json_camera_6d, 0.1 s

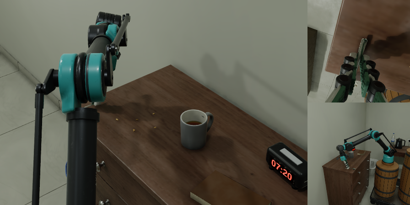R -192 -12 1663, -19 91 36, 73 38 -57, 7. Camera 988, -3 -81 -58
{"arm": {"position": [-0.192, -0.012, 1.663], "rotation": [0.655, -0.155, 0.740, 0.730, 0.380, -0.567], "gripper": 0.007}}

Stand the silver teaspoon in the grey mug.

{"arm": {"position": [-0.180, -0.034, 1.637], "rotation": [0.659, -0.179, 0.730, 0.730, 0.383, -0.566], "gripper": 0.000}}
